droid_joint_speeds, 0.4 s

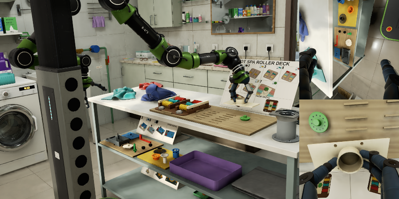R joints 20 36 55 -38 -77 -107, 642 -492 90, 0 0 -100, -3 100 0, 41, tips 0 -29 144, 12 29 147, -12 29 147. L joints 0 -54 141 0 -95 0, 200 219 97, 53 0 -85, -85 0 -53, 126, tips 0 75 145, 12 -74 147, -12 -74 147. Torso joints 709. Base. Camera -756 -1405 509, 63 74 -24, 75 -66 -7

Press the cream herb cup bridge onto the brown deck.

[-0.25, -0.52, 0.86, 0.29, 0.13, -0.81, 0.79, 0.000, 0.000, 0.000, 0.000, 0.000, 0.000, 0.000, 0.000, 0.000, -0.01, 0.00, 0.00, 0.00, 0.00, 0.01, 0.00, 0.000, 0.000, 0.000, 0.000, 0.000, 0.000, 0.000, 0.000, 0.000, 0.000, 0.000, 0.000, 0.000]
